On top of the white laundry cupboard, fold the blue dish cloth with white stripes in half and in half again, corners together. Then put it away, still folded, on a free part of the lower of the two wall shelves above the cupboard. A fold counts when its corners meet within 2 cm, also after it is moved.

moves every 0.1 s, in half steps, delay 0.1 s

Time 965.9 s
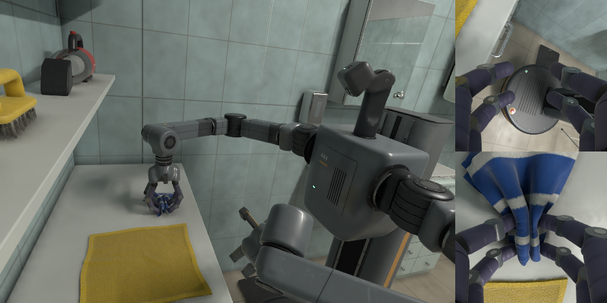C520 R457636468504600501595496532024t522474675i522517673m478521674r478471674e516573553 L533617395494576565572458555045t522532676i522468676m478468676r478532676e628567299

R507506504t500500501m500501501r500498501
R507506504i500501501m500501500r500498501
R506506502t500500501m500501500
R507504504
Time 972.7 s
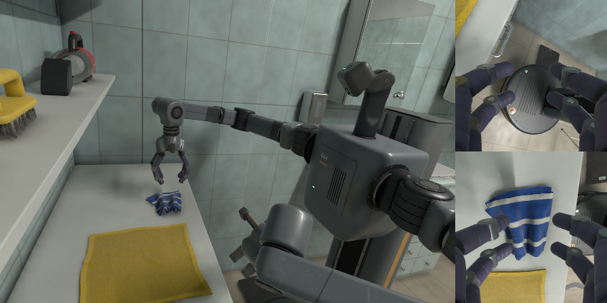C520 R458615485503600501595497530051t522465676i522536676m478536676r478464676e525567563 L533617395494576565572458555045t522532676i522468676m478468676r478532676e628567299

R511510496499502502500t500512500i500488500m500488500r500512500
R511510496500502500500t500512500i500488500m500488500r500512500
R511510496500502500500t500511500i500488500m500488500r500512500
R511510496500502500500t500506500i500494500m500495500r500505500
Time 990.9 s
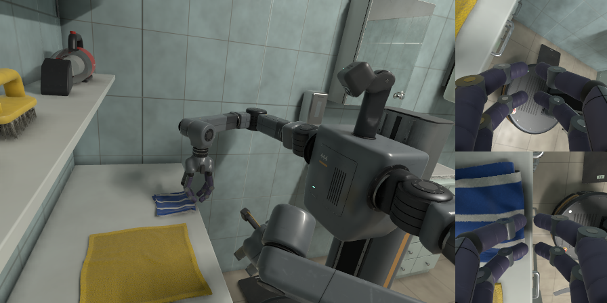C520 R484632485500600500594500534008t522486676i522513676m478513676r478486676e542568575 L533617395494576564573459556008t522514676i522486676m478487676r478513676e629568299

R488480498501498498500t500496500i500505500m500504500r500496500
R471462497t500487500i500513500m500513500r500487500
R438464493500500500500t500482500i500518500m500518500r500482500
R410478490500502500500t500487500
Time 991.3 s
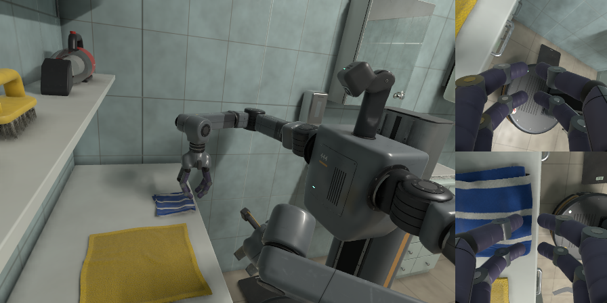C520 R480627485501600500594499535024t522478676i522521676m478521676r478479676e539568573 L533617395494577564573459556008t522514676i522486676m478487676r478513676e629568299

R395484489
R394484490500502500500
R395484491500504503500
R404484491e448498449
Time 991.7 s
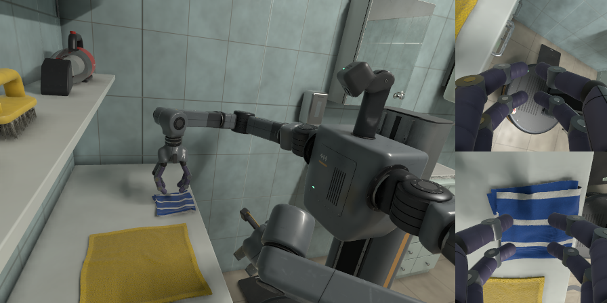C520 R457623483502600500594498533044t522468676i522532676m478532676r478468676e526571564 L533617395494577564572459556008t522514676i522486676m478487676r478513676e629568299

R440490494e470492470
hold
hold
hold
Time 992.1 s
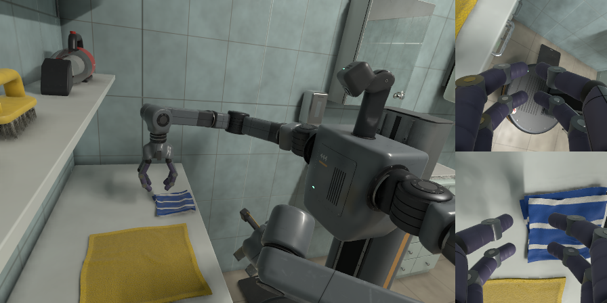C520 R446621481501600500595499533044t522468676i522532676m478532676r478468676e519570557 L533617395494576564572459556008t522514676i522486676m478487676r478513676e629568299

hold
hold
hold
hold
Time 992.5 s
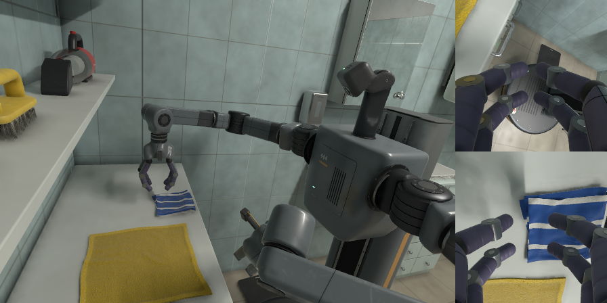C520 R446621481500600500595500533044t522468676i522532676m478532676r478468676e519570557 L533617395494576564573459556008t522514676i522486676m478487676r478513676e629568299

R533520514500502500500
R562540525
R564546527500502500500
R550540521
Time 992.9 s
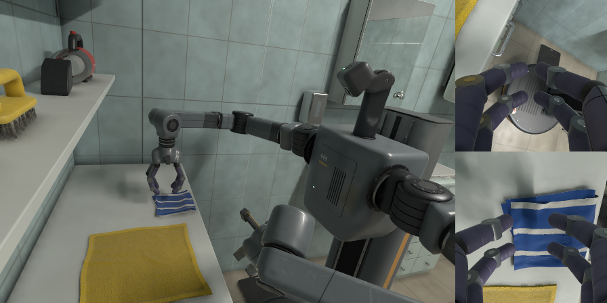C520 R455627485500600500595500532045t522468676i522532676m478532676r478468676e524571562 L533617395494576564573459556008t522514676i522486676m478487676r478513676e629568299

R528534510
R509526502
R500524500
R500522500
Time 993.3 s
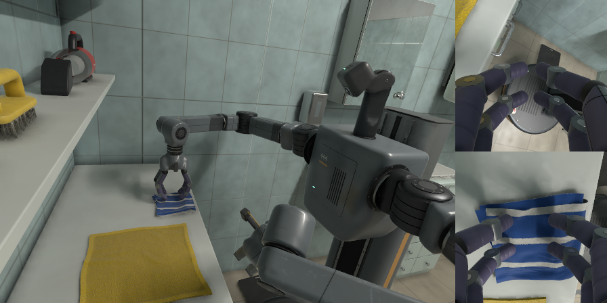C520 R460634487500600500595500531045t522468676i522532676m478532676r478468676e530571567 L533617395494576564572459556008t522514676i522486676m478487676r478513676e629568299

R502512501
hold
hold
hold
Ri500501500
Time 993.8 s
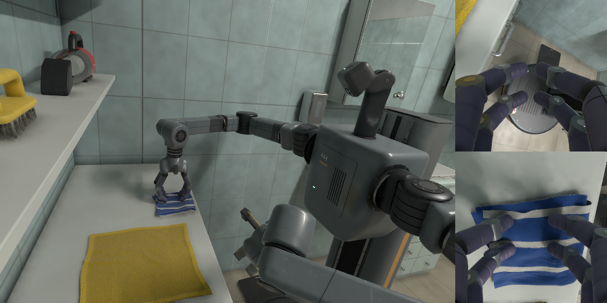C520 R460636487500600500595500531044t522468676i522532676m478532676r478468676e530572567 L533617395494576564573459556008t522514676i522486676m478487676r478513676e629568299

R500504500
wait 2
R499504504
R499504520t500499500
R499506538i500501501
R500506547r500500501
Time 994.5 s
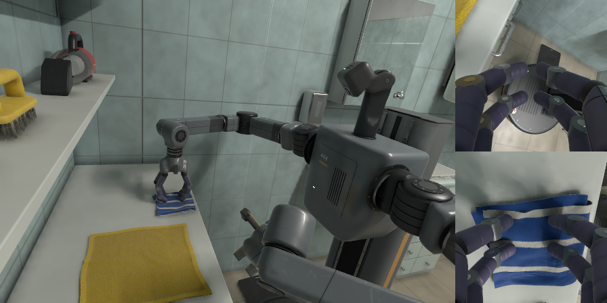C520 R460636489500600500595500531045t522468676i522532676m478532676r478468676e531572567 L533617395494576564573459556008t522514676i522486676m478487676r478513676e629568299

R499506548
R497506547
R497506547
R499506548
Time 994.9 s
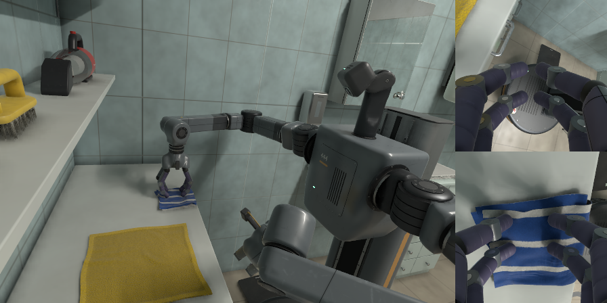C520 R460636498500600500595500531045t522467676i522532676m478532676r478468676e536570572 L533617395494576564573459556008t522514676i522486676m478487676r478513676e629568299

R499506548t500500501i500502501m500501501
R499506548
R499506548
R499506548i500502500
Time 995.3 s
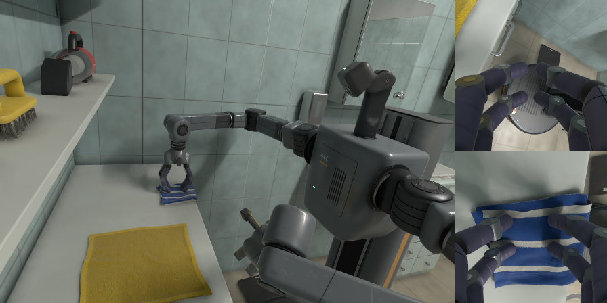C520 R459636508500600500595500531045t522468676i522532676m478532676r478468676e542569575 L533617395494576564573459556008t522514676i522486676m478487676r478513676e629568299

R499506548
R499506548r500500499
R499506548
R499506548t500500499
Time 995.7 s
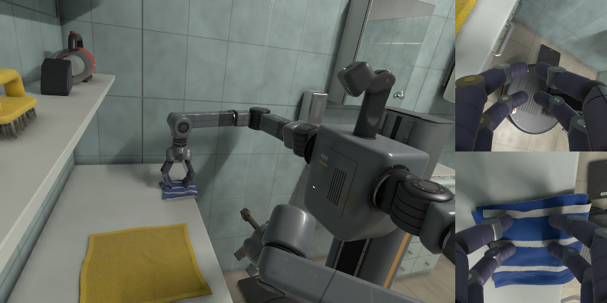C520 R459636518500600500595500531045t522468676i522532676m478532676r478468676e547567578 L533617395494576564573459556008t522514676i522486676m478487676r478513676e629568299

R499506546
R499506530
Rm500501499
hold
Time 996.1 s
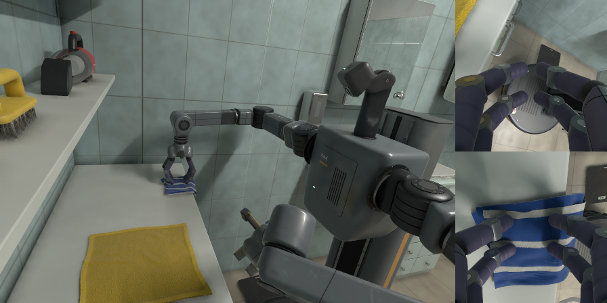C520 R459636526500600500595500531045t522468676i522532676m478532676r478468675e550566579 L534617395494576564573459556008t522514676i522486676m478487676r478513676e629568299

Rm500501500r500499501
R500504503
R500500500t501498501i500503501m500502501r500498501
R507484504496500507500
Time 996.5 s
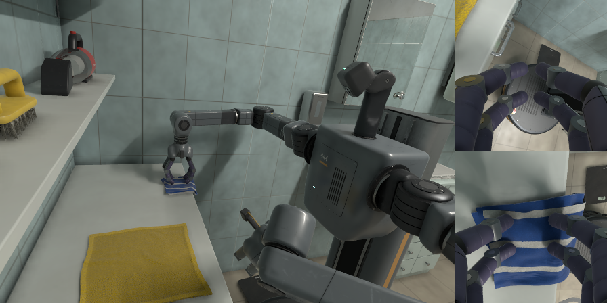C520 R459636526500600500595500531045t522468675i522533676m478533676r478468676e550566579 L533617395494576564573459556008t522514676i522486676m478487676r478513676e629568299

R518464507493498518500r500498500
R530460507491498526500t500499500i500501500r500499500
R543476504490500531500t499500500i500499500m500499500
R548490501489500532500
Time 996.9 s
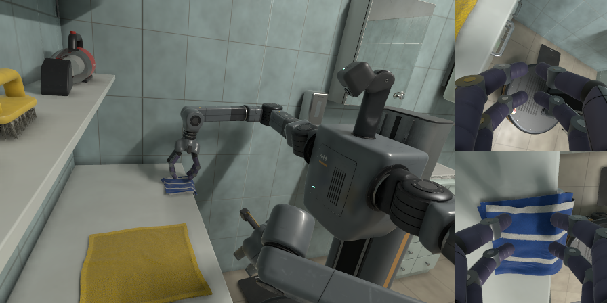C520 R463630527485599495594516532050t523466676i522535677m478534676r478466676e562562583 L533617395494576564573459555008t522514676i522486676m478487676r478513676e629568299

R548496498489500532500
R547498500487500531500
R547498500487500531500e619488492
R547500500489500532500
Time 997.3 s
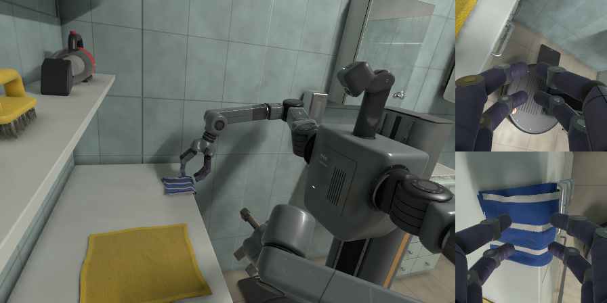C520 R473629527461591487587541529048t522466676i522534677m478533676r478466676e588554585 L533617395494576564572459556008t522514676i522486676m478487676r478513676e629568299

R544504500489500532500
R528518500489500529500
R511536499489498529500
R503548500489498532500
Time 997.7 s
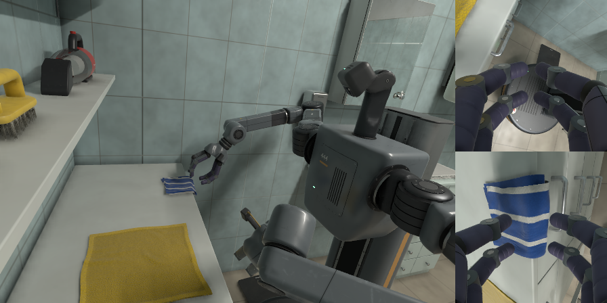C520 R480631526441578480574562525048t522466676i522534677m478533676r478466676e612553581 L534617395494576564573459555008t522514676i522486676m478487676r478513676e629568299

R499550502489500532500e530524489
R499536502492500522500
hold
hold
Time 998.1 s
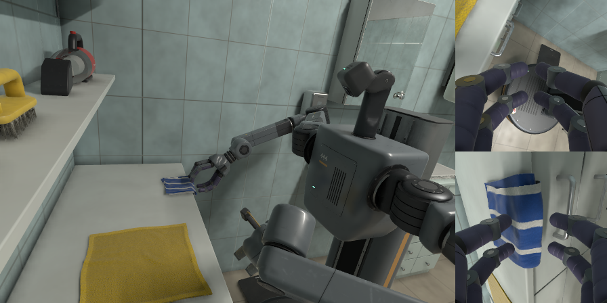C520 R480639526427564475561577521048t522466676i522534677m478533676r478466676e619557579 L533617395494577564573459556008t522514676i522486676m478487676r478513676e629568299

R497506495500502500500t500499500m500501500
R492512494t500495500i500505500m500506500r500495500
R488510493
R482508493
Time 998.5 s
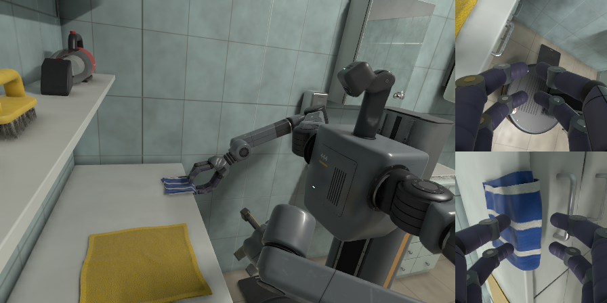C520 R478640525427564476560577520053t522463676i522536677m478536676r478464676e617557580 L533617395494576564573459556008t522514676i522486676m478487676r478513676e629568299

R476504491
R474500491
R474498491
R475500492
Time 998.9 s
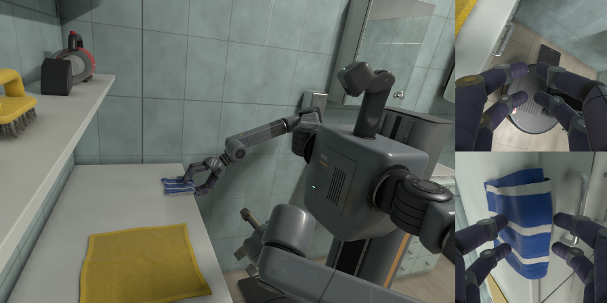C520 R473641523427564476561577520058t522461676i522539677m478539676r478461676e611560582 L533617395494576564573459556008t522514676i522486676m478487676r478513676e629568299

R485500496
R496500499
hold
hold
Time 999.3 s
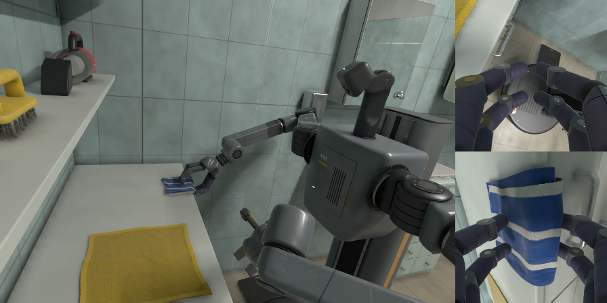C520 R470641522427564476561577520058t522461676i522539677m478539676r478461676e607562583 L533617395494576564573459556008t522514676i522486676m478487676r478513676e629568299

R502494501t500509500i500490500m500491500r500509500
R504488501t500513500i500487500m500487500r500512500
R509486502502500501500t500513500i500487500m500487500r500513500
R509486502i500499500m500496500r500512500
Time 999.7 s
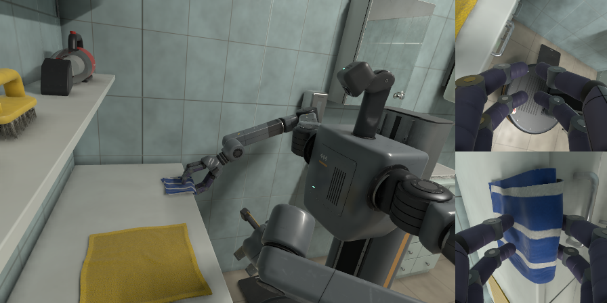C520 R471640523427564476561577520039t522472676i522530677m478531677r478470676e608561583 L533617395494576564573459556008t522514676i522486676m478487676r478513676e629568299

R507484501t500507498i500489497m500490497r500509498
R509486502t500507498i500488496m500489497r500508497e514500493
R507490504t500506498i500487497m500489497r500507497
R507490504t500500501i500500501m500501501r500500501
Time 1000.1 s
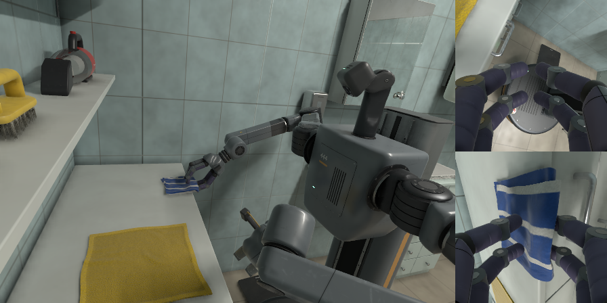C520 R473637523427564476560577520018t522481675i522519674m478519674r478482674e612560582 L533617395494576564573459556008t522514676i522486676m478487676r478513676e629568299

R506488502t500502500i500498500m500497500r500503500
R506488499t500510496i500487495m500486495r500514495
R503490500t500501500i500498500m500498500r500502500
R502492501t500495502i500506503m500506503r500493503
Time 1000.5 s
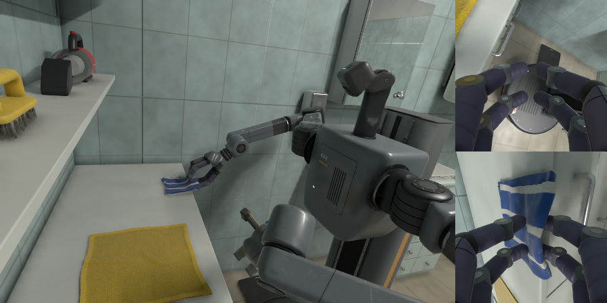C520 R474634523427564476560577520003t522488673i522510672m478511672r478490672e615559581 L533617395494576564573459556008t522514676i522486676m478487676r478513676e629568299

R500492500m500510504r500489504
R500492500m500505502r500494502
hold
R500500500
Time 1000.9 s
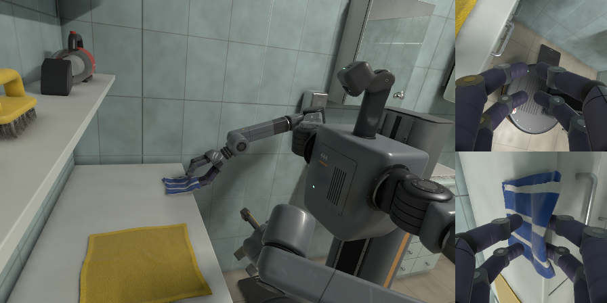C520 R474632524426563476560577520019t522481676i522519676m478520676r478480676e615559580 L533617395494576564573459556008t522514676i522486676m478487676r478513676e629568299

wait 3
R500498500t500504500i500496500m500496500r500504500
R497498500498498499500i500495500m500495500r500505500
Rt500505500i500495500m500495500r500505500
Rt500505500i500495500m500495500r500505500
